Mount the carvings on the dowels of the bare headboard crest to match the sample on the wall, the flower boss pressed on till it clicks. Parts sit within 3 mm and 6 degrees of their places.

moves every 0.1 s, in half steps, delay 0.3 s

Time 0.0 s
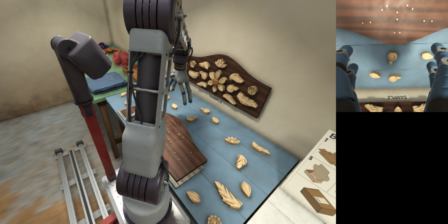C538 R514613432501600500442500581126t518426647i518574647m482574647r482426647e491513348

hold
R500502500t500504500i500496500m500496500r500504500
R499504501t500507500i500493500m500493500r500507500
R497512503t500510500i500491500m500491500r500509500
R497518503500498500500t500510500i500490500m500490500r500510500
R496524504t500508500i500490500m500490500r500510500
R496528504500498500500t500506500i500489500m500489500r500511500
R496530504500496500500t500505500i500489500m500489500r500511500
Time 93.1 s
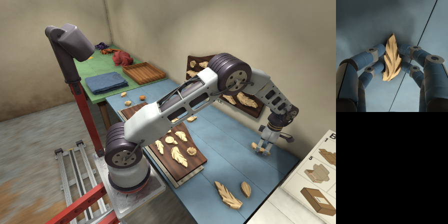C538 R624664384500600499437500422022t519481646i518519646m482523647r482476647e545554366

R487488505500494500500t500503499
R472474510501484499500
R444456517501470499500
R418444525500456500500
R395448532499444501500
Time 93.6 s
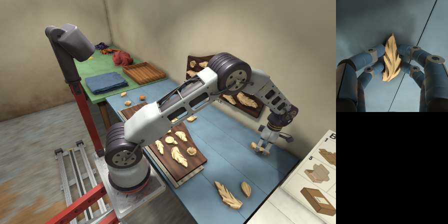C538 R623664385500600499438500422019t519482645i518517645m482522646r482476646e544552366

R384464535499436501500
R380480536500434500500
R377492537501434501500
R377500537500434503500
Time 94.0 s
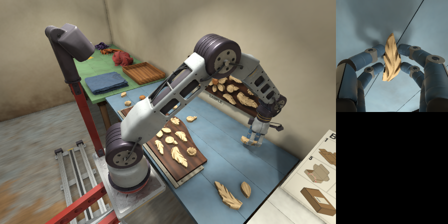C538 R607654390501600500465500406019t519482645i518517645m482522646r482476646e531538367

R379500538499434501500
R379500538499434501500
R380500536501434501500
R380500536501434501500
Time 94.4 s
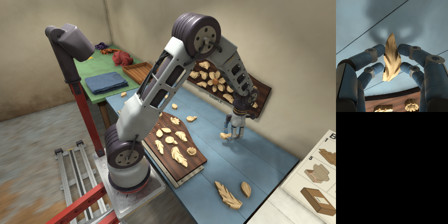C538 R580651397501600500513500401019t519482645i518517645m482522646r482476646e515526369

R377500537500434503500
R377500537500434503500
R380500536501434501500
R380498536500434500500
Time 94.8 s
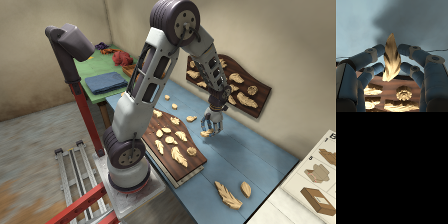C538 R554651405502600500559499419019t519482645i518517645m482522646r482476646e500519371

R379500538499436501500
R379500538500434503500
R379500538500434503500
R379498538501434501500
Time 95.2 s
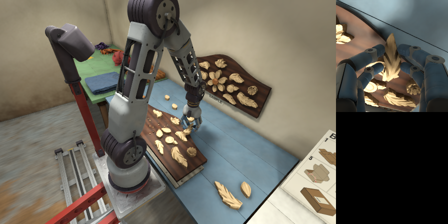C538 R528651413502600500590499457019t519482645i518517645m482522646r482476646e486514372

R380500539501434501500
R379500538500434503500
R379500538500434503500i500494498
R377500539500436503500
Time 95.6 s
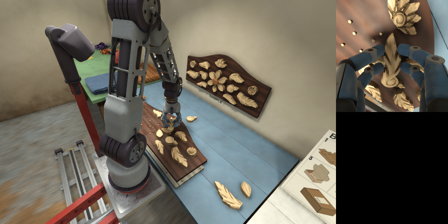C538 R502651421502600500600498505019t519482645i518517645m482522646r482476646e475512373

R380500539500436503500r500513496
R391500536500440503500
R407502531500450503500
R433510523500466503500
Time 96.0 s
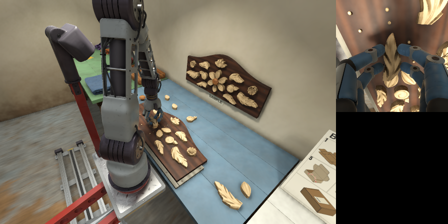C538 R476651428501600500586499551019t519482645i518517645m482522646r482476646e465511375

R461518516501478501500
R483524509
R494522503
R500514500
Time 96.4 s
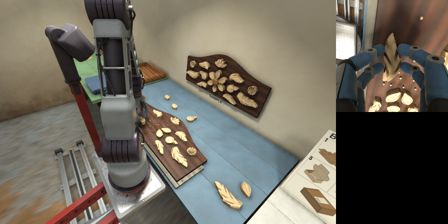C538 R456652434501600500561499579019t519482645i518517645m482522646r482476646e457513379

hold
hold
hold
hold
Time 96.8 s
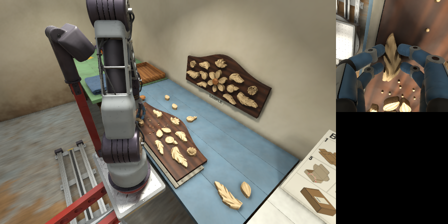C538 R453657435501600501558499582019t519482645i518517645m482522646r482476646e456514384

hold
R500500503
hold
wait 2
R499502499
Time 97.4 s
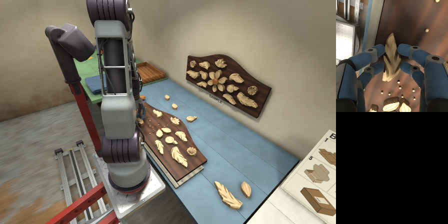C538 R453657435500600501558499582019t519482645i518517645m482522646r482476646e456514384

R499506499497500500500
R500508500
R500508500
R500508500
R500508500
R500508500
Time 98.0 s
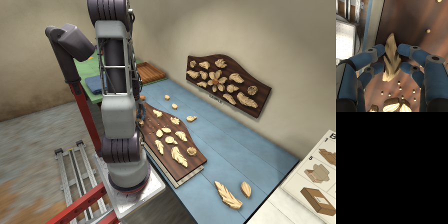C538 R453658435500600500558500582019t519482645i518517645m482522646r482476646e456515386

R500510500
R500508500
hold
Ri500495498
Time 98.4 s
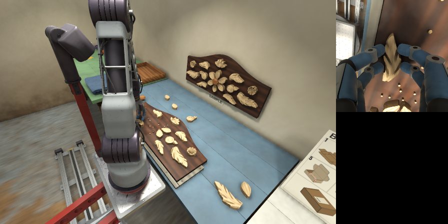C538 R453659435500600500558500582019t519482645i518517645m482522646r482476646e456516387

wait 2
Rt500502499i500497499m500494498r500507498
Rt500499500i500500501m500499500r500501500
Ri500501500m500501500r500499500
Rt500499500
Rt500499500i500501500m500501500r500499500
Rt500499500i500501500m500501500r500499500
Rt500498500i500502500m500502500r500498500
Ri500502500
Rt500497501i500504501m500501500r500499500
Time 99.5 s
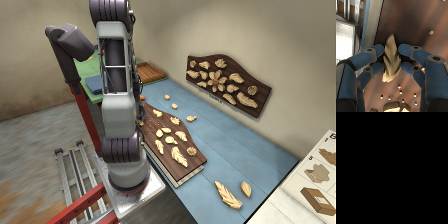C538 R453660435500600500558500582023t519480645i518519645m482525646r482474647e456516388

Rt500497501i500505501r500501500
Rt500497501i500505501
Rt500497501
R500494500
R500482500
R499470504500498500500t500498500i500502500m500502500r500499500
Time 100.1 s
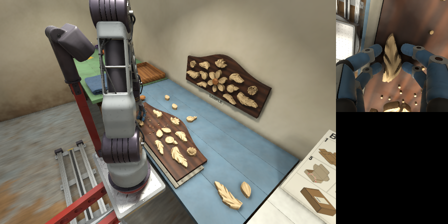C538 R453660435500600500558500582032t519476646i518524646m482526646r482473647e456516388

R496458513500494500500
R490462532500482500500m500501500
R483478557500468500500r500499500
R475494583497456500500
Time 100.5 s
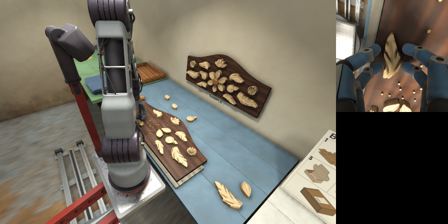C538 R453657435500600500557500582036t519474647i518526646m482526646r482474647e456515385

R469500605500444500500
R464502616501438501500
R464502619501436501500
R463502621500434500500
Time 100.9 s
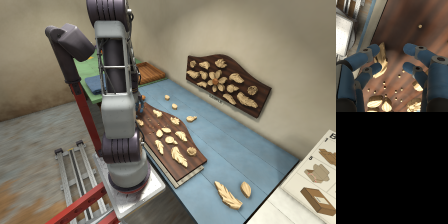C538 R450651447501600499539500592038t519473647i518527646m482527646r482473647e455516388

R461500619500434500500
R459502619501436501500
R459502619501436501500
R459502619501434501500
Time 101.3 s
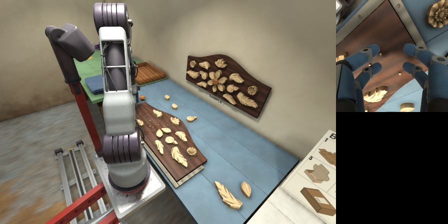C538 R442651472501600499492501600038t519473647i518527646m482527646r482473647e451525404

R457504618501434501500
R454508615501436501500
R450510614501436501500
R445510604501438501500
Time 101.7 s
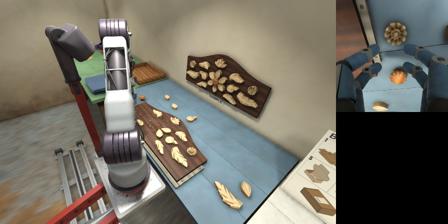C538 R433652497501600499447501585038t519473647i518527646m482527646r482473647e446538419

R443512589501444501500
R449510559503458500500
R460508526503472500500
R475502504501484501500
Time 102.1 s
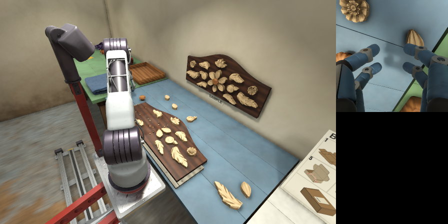C538 R422653521501600499414501551038t519473647i518527646m482527646r482473647e440559435

R490502499501494501500
hold
R500498500
hold
